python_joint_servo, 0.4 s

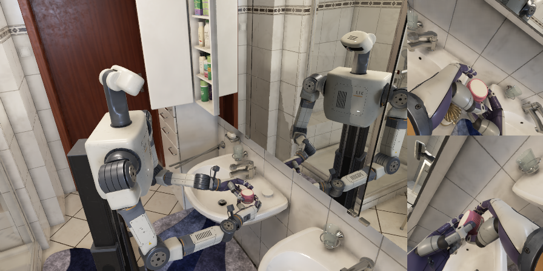R joints 10 4 -28 76 114 -22 -17, 552 84 164, 9 100 -1, 100 -9 0, 57, tips 14 11 124, 23 83 125, 6 83 125, -10 43 56, -22 42 51. L joints -1 12 -32 112 -41 -55 131, 547 95 188, 76 -50 -42, -52 -85 6, 84, tips 15 2 124, 24 -96 126, 7 -96 125, -10 -40 66, -22 -39 59. Torso joints 889. Base. Camera 346 -1011 1066, 1 89 -45, 100 -4 -5
right.servo_j([0.175, 0.070, -0.495, 1.326, 1.993, -0.391, -0.304])
right.gripper.move(0.057)
right.move_thumb(0.014, 0.011, 0.124)
right.move_index(0.023, 0.083, 0.125)
right.move_middle(0.006, 0.083, 0.125)
right.move_ring(-0.010, 0.043, 0.056)
right.move_little(-0.022, 0.042, 0.051)
left.servo_j([-0.023, 0.207, -0.564, 1.946, -0.708, -0.959, 2.282])
left.gripper.move(0.084)
left.move_thumb(0.015, 0.002, 0.124)
left.move_index(0.024, -0.096, 0.126)
left.move_middle(0.007, -0.096, 0.125)
left.move_ring(-0.010, -0.040, 0.066)
left.move_little(-0.022, -0.039, 0.059)
torso.move(0.889)
base.move(0.000, 0.000, 0.000)

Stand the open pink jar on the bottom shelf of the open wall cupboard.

right.gripper.move(0.042)
right.move_thumb(0.018, 0.051, 0.114)
right.move_index(0.022, 0.064, 0.123)
right.move_middle(0.005, 0.063, 0.119)
left.servo_j([-0.023, 0.207, -0.563, 1.946, -0.705, -0.959, 2.281])
left.gripper.move(0.061)
left.move_thumb(0.015, -0.011, 0.124)
left.move_index(0.024, -0.085, 0.126)
left.move_middle(0.007, -0.084, 0.125)
left.move_little(-0.021, -0.039, 0.059)
